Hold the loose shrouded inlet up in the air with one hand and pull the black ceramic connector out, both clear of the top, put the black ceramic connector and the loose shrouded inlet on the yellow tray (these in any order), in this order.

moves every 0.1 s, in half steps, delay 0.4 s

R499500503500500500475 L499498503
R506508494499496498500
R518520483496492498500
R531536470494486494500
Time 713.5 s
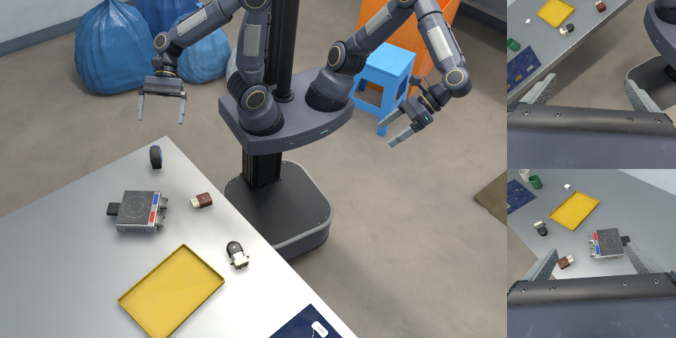C549 R431722488492559419400497508110e501643538 L596719474428567480503531595110e621655558

R543548459493480492500
R552554449492478493500
R556556445492478493500
R558554444494478494500
R560554440497478495500
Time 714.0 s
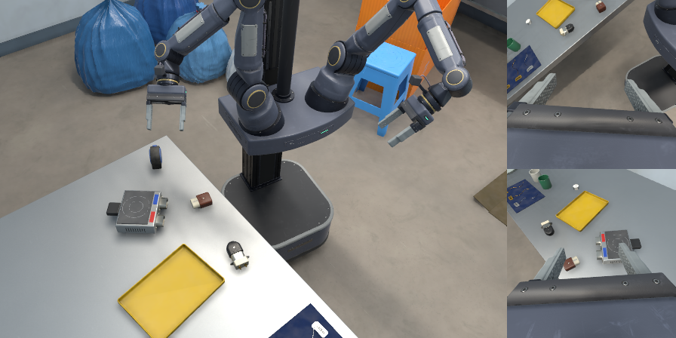C549 R436728483500556417400500500085e497643537 L596719474428567480503531595110e621655558

R560552440499480498500
R560552440501482497500
R558552441502484499500
R557552439503486501500
R557550439505486504500
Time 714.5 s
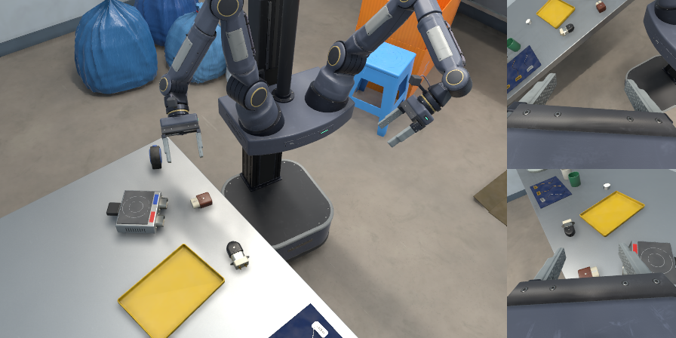C549 R452743467520552417402505479085e479645530 L596719474428567480503531595110e621655558

R556550440506488506500
R553550439506490506500
R552552438508490507500
R547552441510492510500
R541550444510494510500e489532444
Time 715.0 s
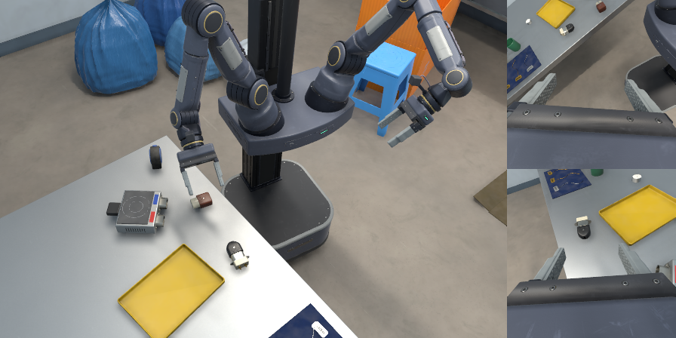C549 R468758450532555422406505465085e466651517 L596719474428567480503531595110e621655558

R536544449509494508500
R524536461509496508500
R513522479
R505508493
hold
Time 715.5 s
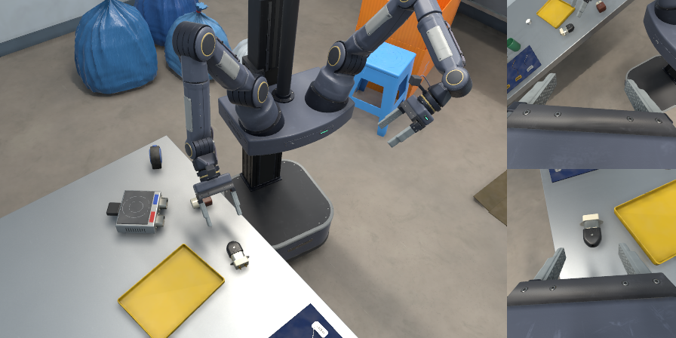C549 R482772433534564431409502458085e461660500 L596719474428567480503531595110e621655558

hold
L501500502
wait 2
R499496503
hold
R499496503
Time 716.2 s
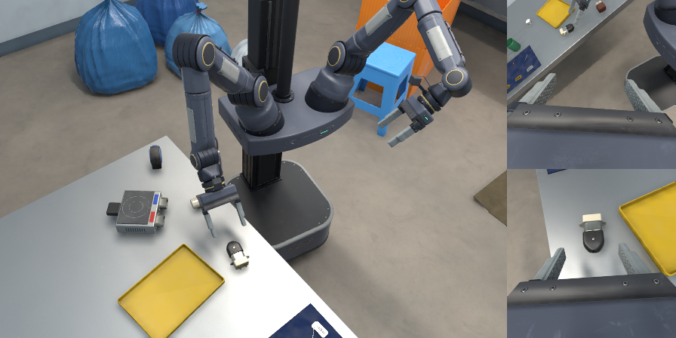C549 R484777429532567433410500457085e461664494 L596719474428567480503531595110e621655558

hold
hold
R507514489
R515530473
R519540461
R518540459
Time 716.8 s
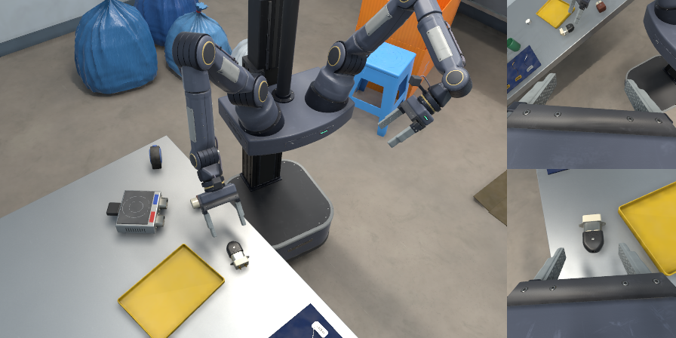C549 R484776429532567433410500457085e461663494 L596719474428567480503531595110e621655558

R516532468
R512524477
R505512488
hold
hold
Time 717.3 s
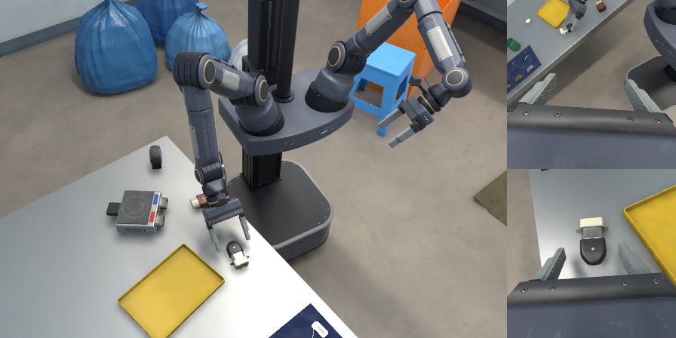C549 R487784421532567433410500457085e461671484 L596719474428567480503531595110e621655558

hold
R501498502
hold
R504498502
hold
R501498502
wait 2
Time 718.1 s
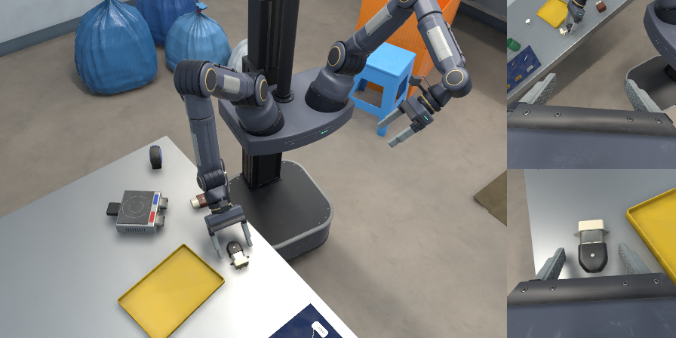C549 R489788417532567433410500457085e462674480 L596719474428567480503531595110e621655558

R501498502500500500460 L499498503500500500475
R501498502500500500460
R501498502500500500460
R499498503
R499498503500500500460
R499498503500500500460
R501498502500500500460
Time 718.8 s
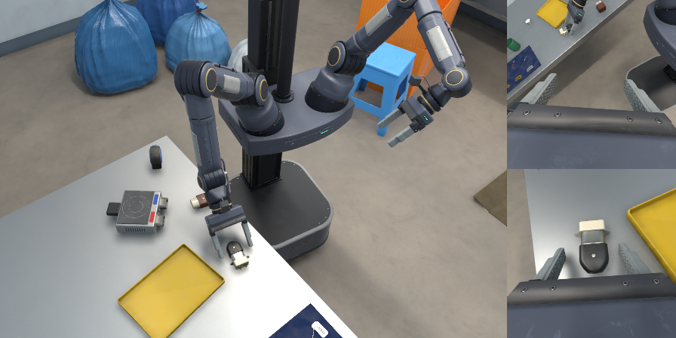C549 R489788417532567433410500457084e463674480 L595719474428567480503531595100e621655558

R501498502500500500490
R501498502500500500490
R501498502498500501490
R501496502498500501490 L498500501
R499486503500498500490 L483506494501502502500
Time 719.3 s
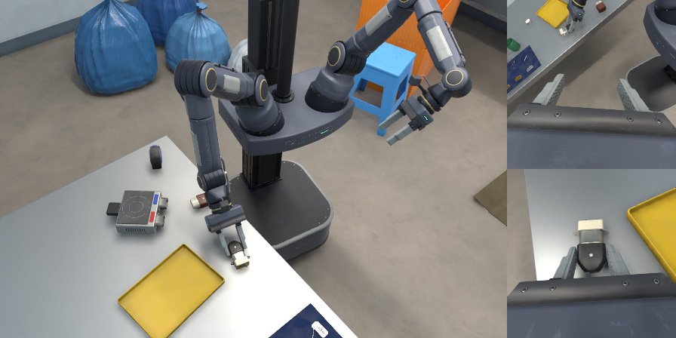C549 R489788418532567433410501457045e462674480 L595719474428567480503531595085e621655558

R499474503500496500500 L462512483504504502500
R502468503500488500500 L440518472505504501500
R504468507500478500500 L423522463508506502500
R502466508499474498500 L414524459510506501500
R502464511499472498500 L411528457510506501500
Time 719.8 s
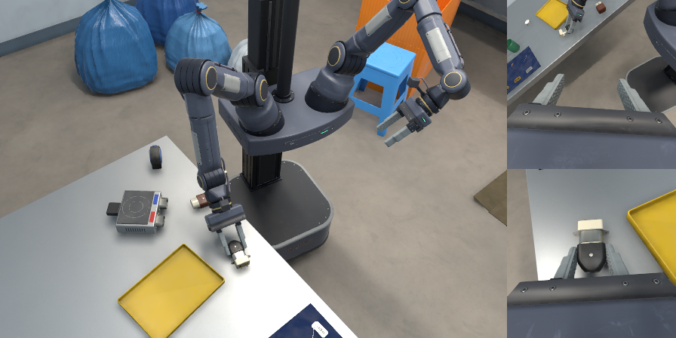C549 R489786418533567433410500456044e463673481 L593720472428566482504530595085e621655557

R501464513498470501500 L411528457508506502500
R500466516498470501500 L414526459508504502500
R502466520500470500500 L413526460508504502500
R499466522500470500500 L410530460508504502500
R498470524500470500500 L410532460508502502500
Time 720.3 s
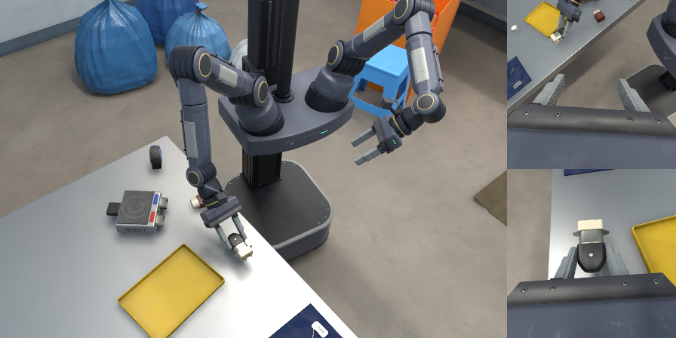C549 R490778419546567442422500438044e459669488 L571727461426567492509522597085e616660542

R497472527500470500500 L409530462508502502500
R496474530500468500500 L408532465508502502500
R496476533499470498500 L412534468507502500500
R495478535499472498500 L411536470507500500500
R493482536500470500500 L410540471507500500500
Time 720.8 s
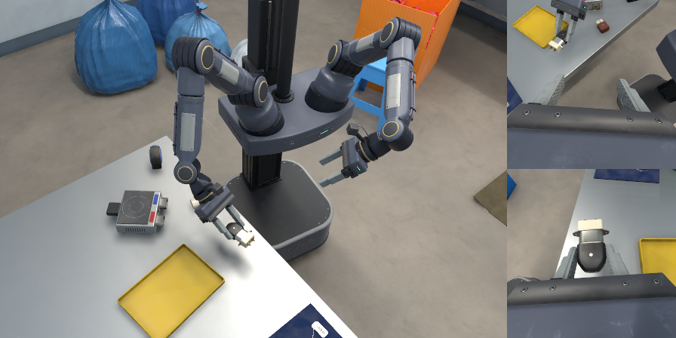C549 R489769424560567457442500418044e461665492 L546735449425566501513513598085e605669524

R493486536500470500500 L413542477507500500500
R491486537500470500500 L410548480507500500500
R492490535500472500500 L415548489507498500500
R494492529500478500500 L425546495504498500500
R498494520499488498500 L438542501503500501500
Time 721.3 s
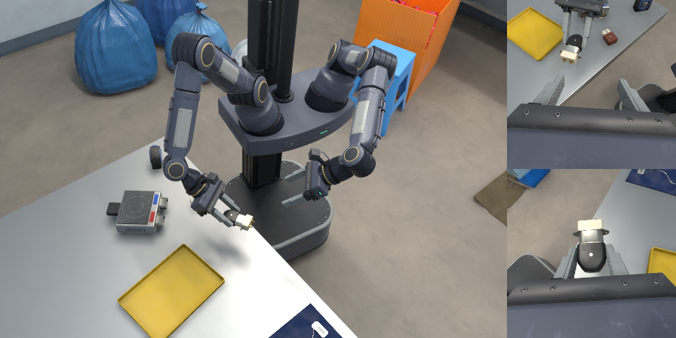C549 R487764433570567476468500405044e461663494 L522746440425565507514505599085e589684510

L449538504
L464530505
R501498502500500500500 L475520505
L487508505
hold
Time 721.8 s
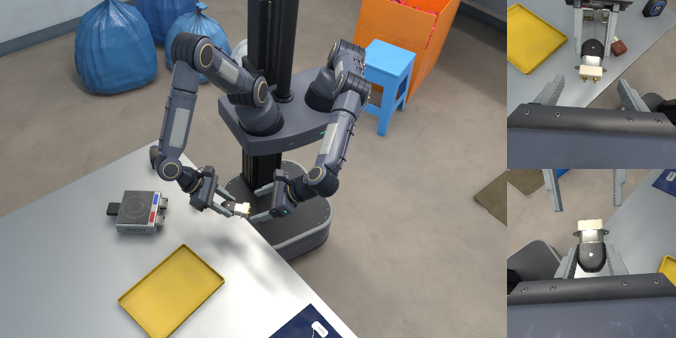C549 R486763440574567490486500401044e461664494 L501759438425565511515500599085e573701503

hold
hold
hold
hold
hold
L503496505
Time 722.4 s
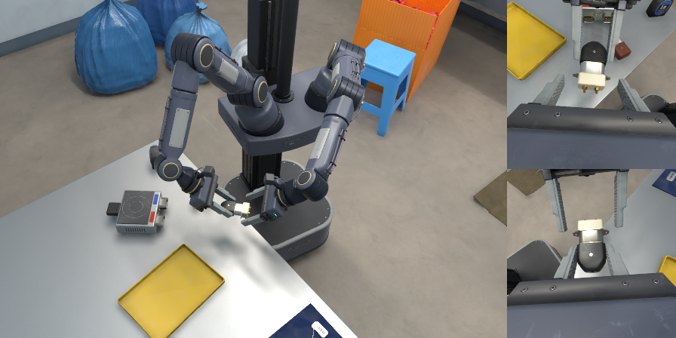C549 R486763440574567490486500401044e460664494 L496763438424565511514500599085e569705502

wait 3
L500498504500500500460
L500498504500500500460
L499498503500500500460
hold
L502498503500500500460
L502498503500500500460
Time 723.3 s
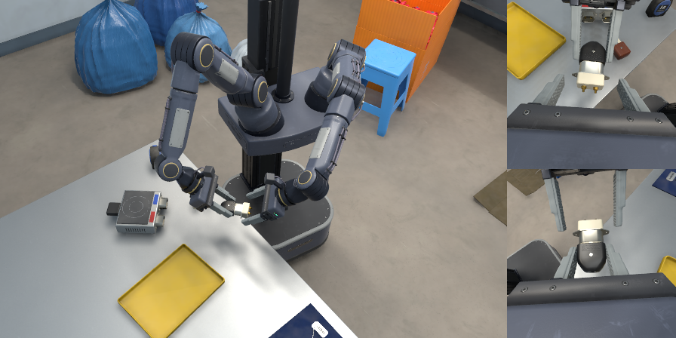C549 R486763440574567490486500401044e460664494 L496763439424565511514500599085e570704502

L502498503500500500460
L502498503500500500460
L500498504500500500490
L500498504500500500490
R497498502 L500498504500500500490
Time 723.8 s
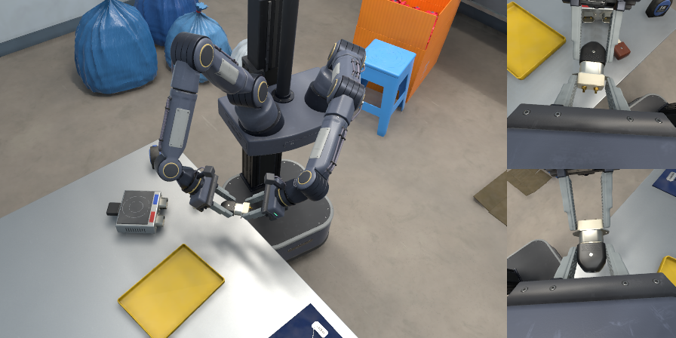C549 R486763440574567490486500401044e460664494 L496763438424565511514500599045e569704502

R488498503
R475498505
R460498507
R451498507 L512500500499500498500
R447498508
R467496507
R487498505
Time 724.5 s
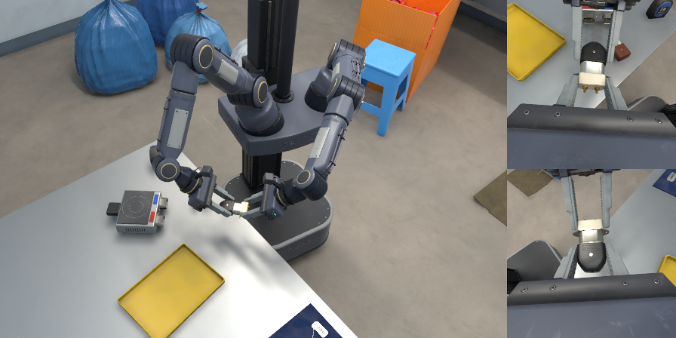C549 R484763440575566490487500401044e460664494 L495763439424564511514500599041e569704502

hold
hold
hold
R490500483500506500500e490510494
R474502459500514500500
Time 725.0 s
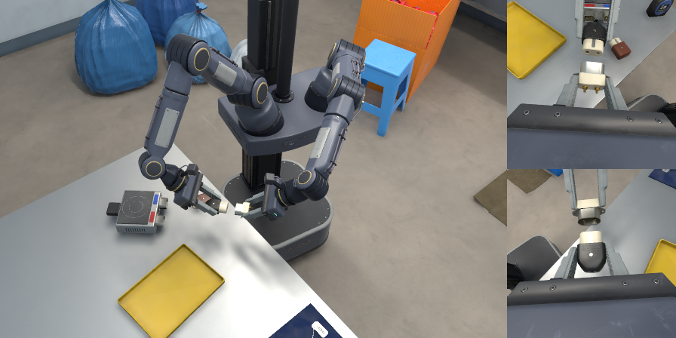C549 R474763441574567490486500401044e458665494 L496763438425565511514500599041e569704502

R460504438500522500500 L500498504
R453504423500528500500
R447506413498534501500
R443508408498536501500
R440510408498536501500
R441512409498534501500
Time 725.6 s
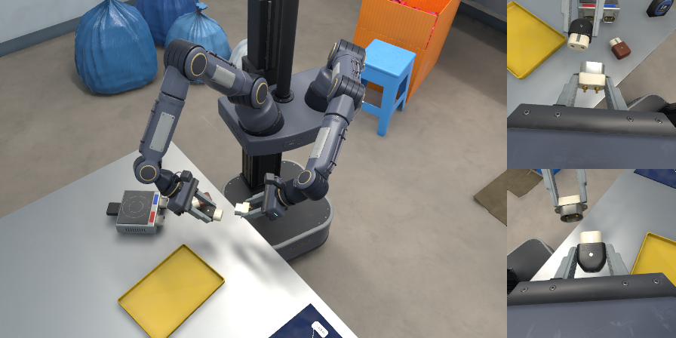C549 R469764433572567483477501403044e456669491 L496763438425565511514500599041e569704502

R440516412498534501500
R439522410498536501500
R443528417498534501500
R447532424498532501500
R455538438498530501500
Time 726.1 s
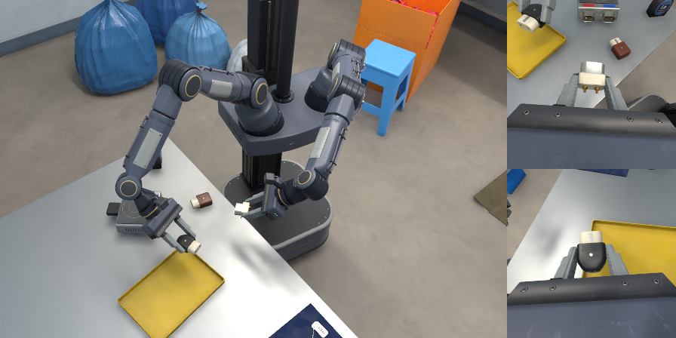C549 R454767408564567462448501414044e452679483 L496763439425565511514500599041e570704502

R466544453498526501500
R477546472500520500500
R488544486500516500500
R494534494
R498524501
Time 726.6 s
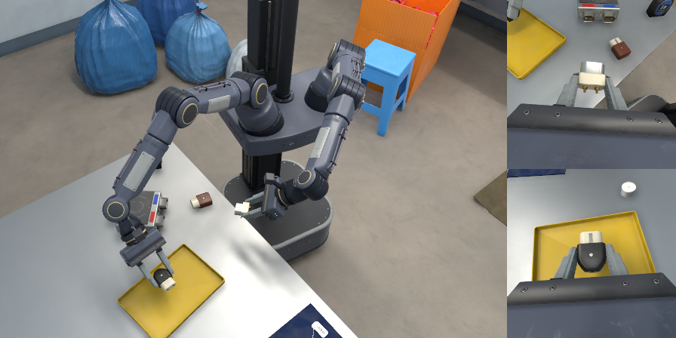C549 R440774388551567446427500432044e449695474 L496763439425565511514500599041e570704502

R499512503
hold
hold
R502500503498500501526
hold
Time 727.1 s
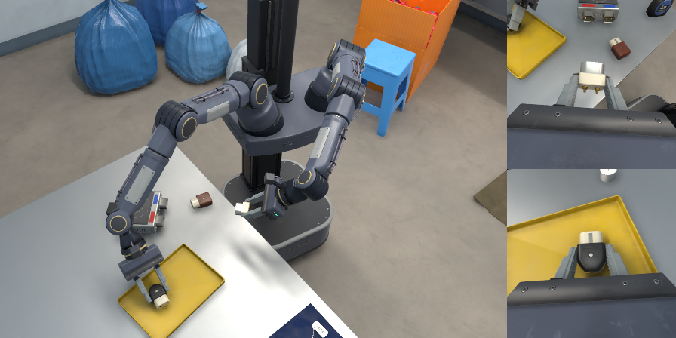C549 R436787381543567440418501443044e448703471 L496763439425565511514500599041e570704502

hold
hold
R501498502
hold
hold
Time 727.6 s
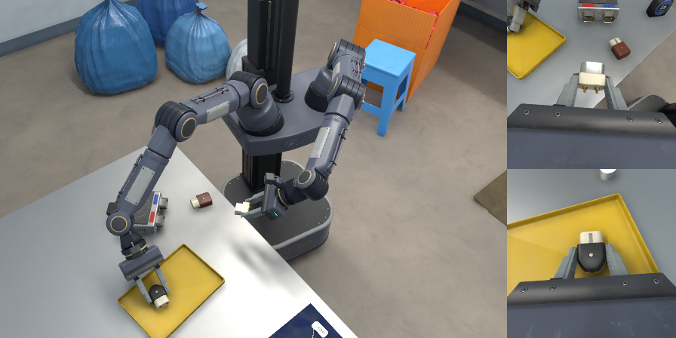C549 R436787381543567439418500443044e448703471 L496763439425565511514500599041e570704502

hold
R503486505
R503466510
R509446520500494500500
R519432537500484500500
R535432556500476500500
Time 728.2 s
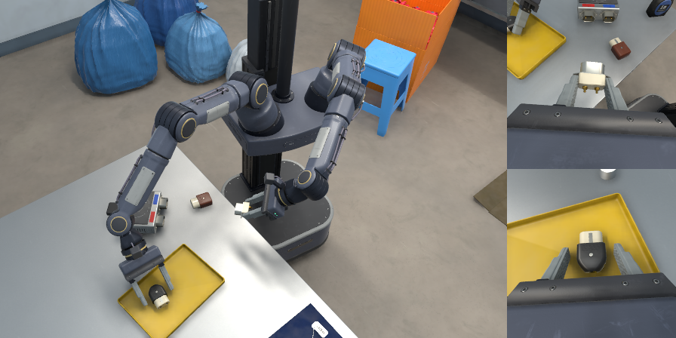C549 R436787381543567439418500443070e448704471 L496763439425565511514500599041e570704502

R550438570500470500500
R558450577500468500500
R563458581500468500500
R566464587502468499500
R565466589502468499500
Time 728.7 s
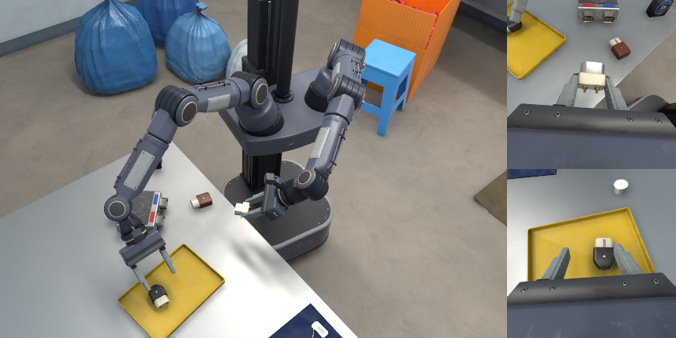C549 R440774389549567444424500435070e449691476 L496763439425565511514500599041e570704502

R564470588500468500500
R566472587500466500500
R568474586502466499500
R570478585502468499500
R574484580500468500500
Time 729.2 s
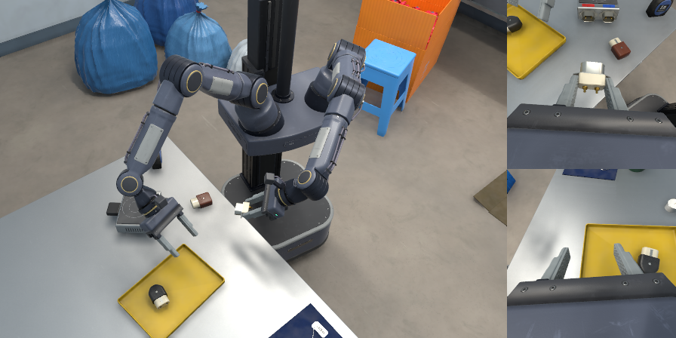C549 R457763411563567460446500416070e453674486 L496763439425565511514500599041e570704502

R574494568500470500500
R570508550502476499500
R561522530502484499500
R546526512500492500500
R534522503
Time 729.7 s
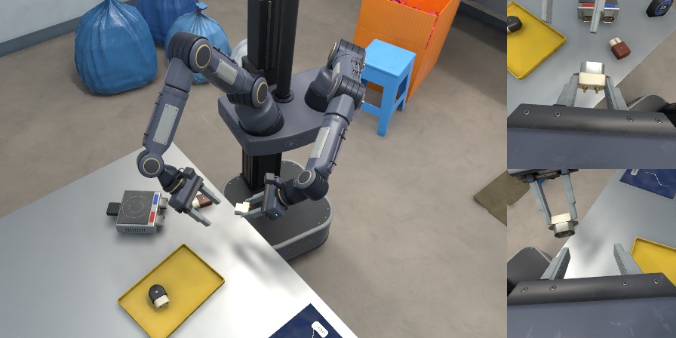C549 R475757433571567480473500404070e459663496 L496763439425565511514500599041e569704502

R522514501
hold
R502500503
hold
hold
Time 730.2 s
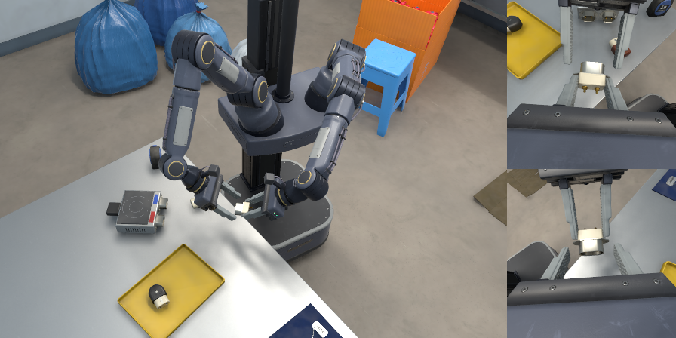C549 R490762439574567489486500401070e461663495 L496763439425565511514500599041e569704502

R501498502500498500460
R501498502500498500460
R501498502500500500460
R501498502500502500460
R502498503500500500460
R499498503498500501460
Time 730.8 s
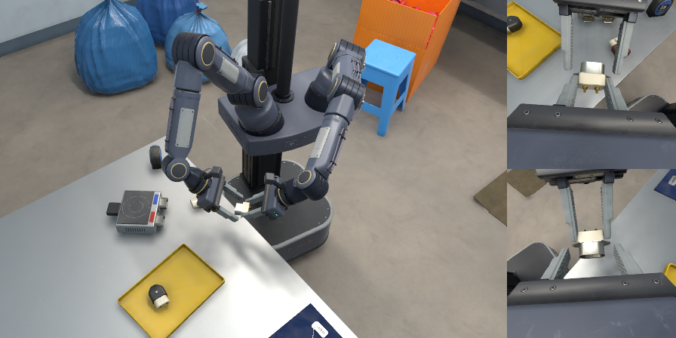C549 R491763439574567489486500401070e461663494 L496763439425565511514500599041e570704502

R501498502498500501490
R502496503500500500490
R502498503500500500490
hold
hold
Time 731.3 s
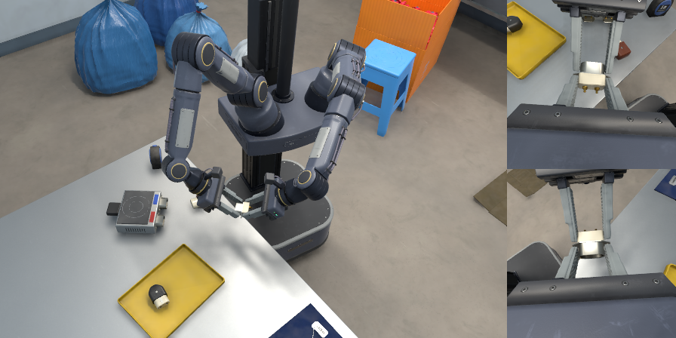C549 R491763439574567490486500401041e461663494 L496763439424565510514500599041e570704502

hold
hold
hold
L501498502500500500529
hold
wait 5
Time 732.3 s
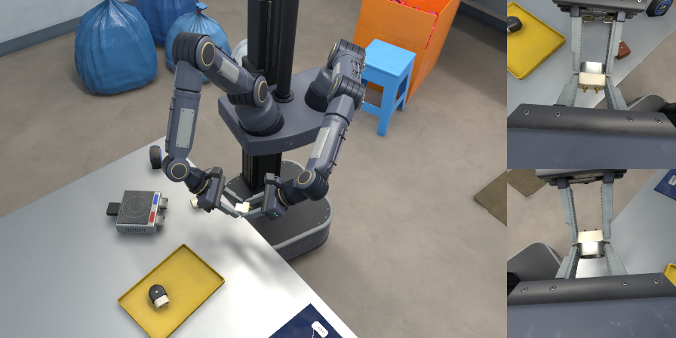C549 R491763439573567490486500401041e461663494 L496763439425565511514500599041e569704502

hold
R488496500 L505488504
R467498498500504500500 L513472502
R449502479500512500500 L523452500
R440504449500522500500 L536438498
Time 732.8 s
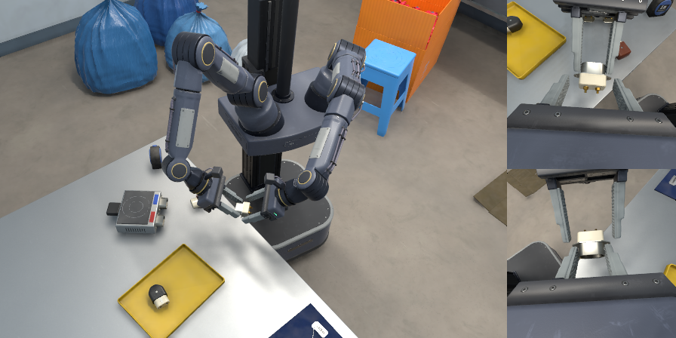C549 R491763439573567490486500401041e461663494 L496763438425565511514500599070e569704502

R443508425500528500500 L544432496
R446512414498532501500 L546438496
R444516410498534501500 L545446497
R444520410498534501500 L537460500
R443528413498534501500 L524474502
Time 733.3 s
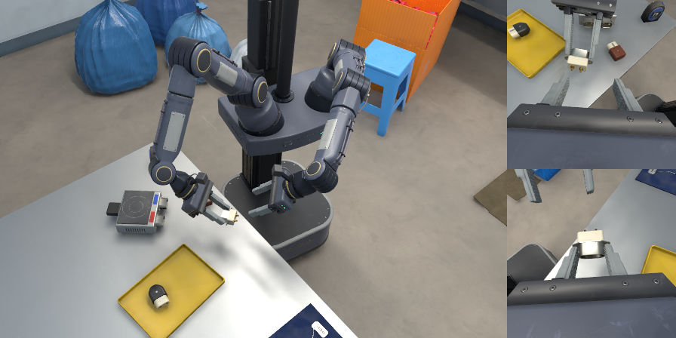C549 R480764431572567482475501403041e459666492 L502752438424565511514500599070e573699504

R445534421500532500500 L511490503
R450540434500530500500
R457546449498528501500
R466550464498524501500
R482546480498518501500
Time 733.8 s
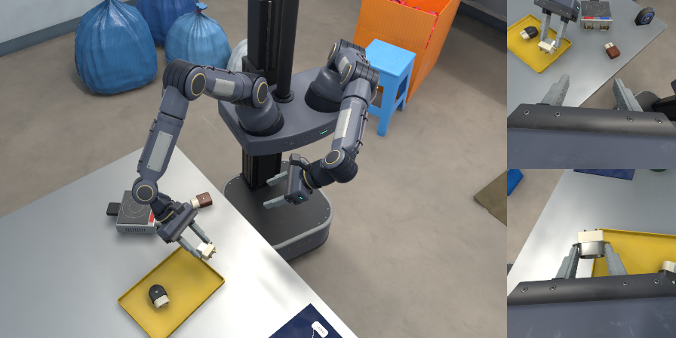C549 R464770407563567461447500415041e455677482 L511741436425565511514500599070e578693505

R492542491498512501500
R496532498
R498518501
hold
R502500503500500500500
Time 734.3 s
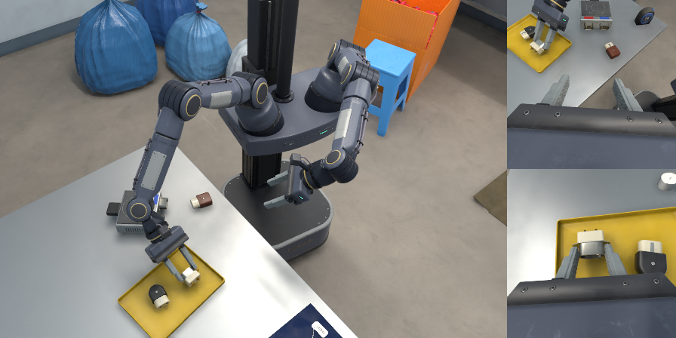C549 R455784396553567449430500428041e452688476 L511741436425565511514500599070e578693505

hold
hold
R502500503500500500529
hold
hold
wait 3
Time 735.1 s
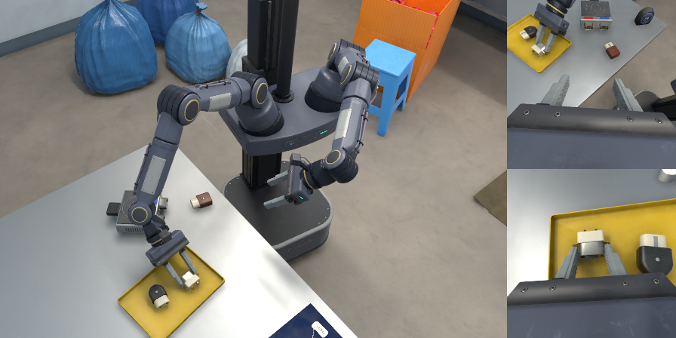C549 R455787395553567447429500429041e450692475 L511741436425565511514500599070e578694505

R496488505
R492470509
R485452518
R478436526
R472430532
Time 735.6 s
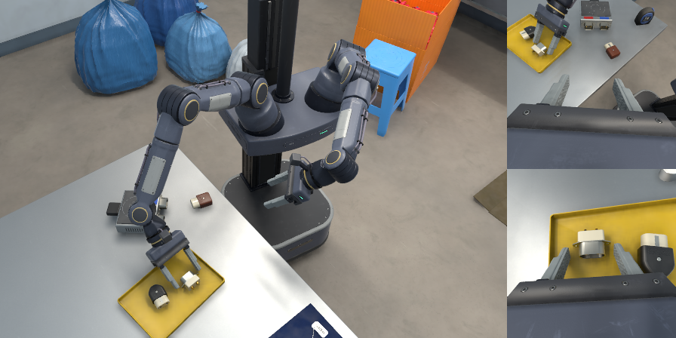C549 R455787395553567448429500429070e450692475 L511741436425565511514500599070e578693505

R469432534
R469444534
R477460527
R485474518
R493486508
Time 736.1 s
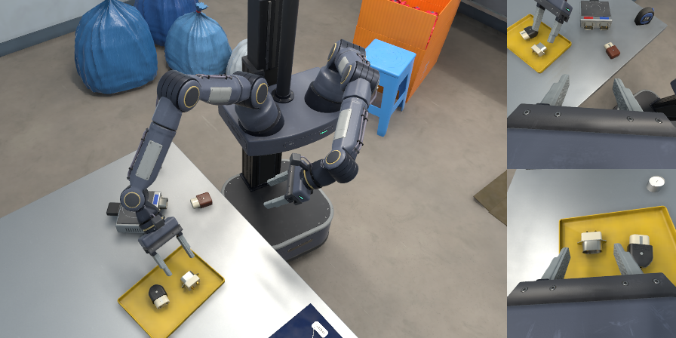C549 R451776399553567447429500429070e451683480 L511741436425565511514500599070e578693505

hold
hold
hold
hold
hold
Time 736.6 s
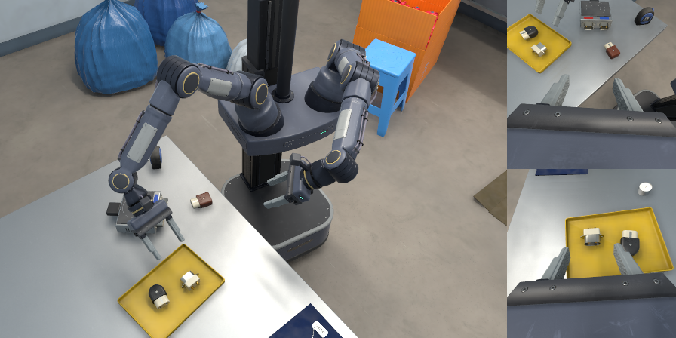C549 R444765406553567447429500429070e451677486 L511741436425565511514500599070e578694505

hold
hold
hold
hold
hold
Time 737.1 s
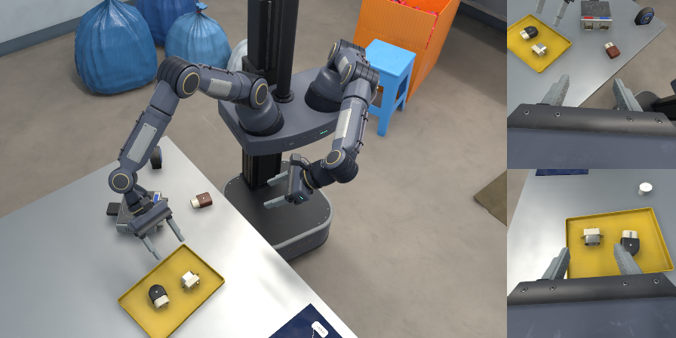C549 R444765406553567448429500429070e451677486 L511741436425565511514500599070e578694505

hold
hold
hold
hold
hold
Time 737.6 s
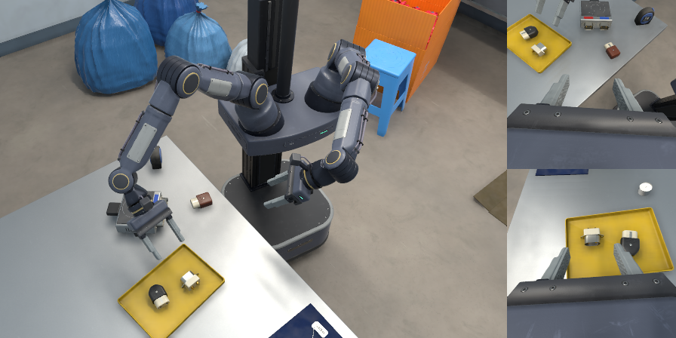C549 R444765406553567448429500429070e451677486 L511741436425565511514500599070e578694505

done
